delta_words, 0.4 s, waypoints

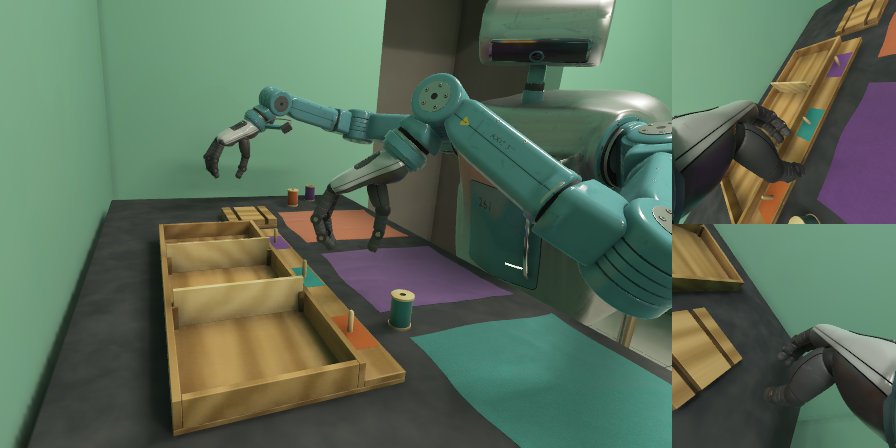R -265 185 1058, -16 99 5, -82 -11 -57, 46, tips 15 16 124, 24 77 126, 6 77 126. L 36 191 582, 0 100 -1, 100 0 -8, 46, tips 15 -16 125, 24 -78 125, 7 -77 125. Base. Camera 1087, 2 28 96, 100 -7 0

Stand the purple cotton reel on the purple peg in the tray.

R left 28 down 4 away 123 tipnear 4 cw 25 tipright 5 open 1t500500500i500500500m500500500 L right 0 tipaway 0 open 1t500500500i500500500m500500500 B500500500
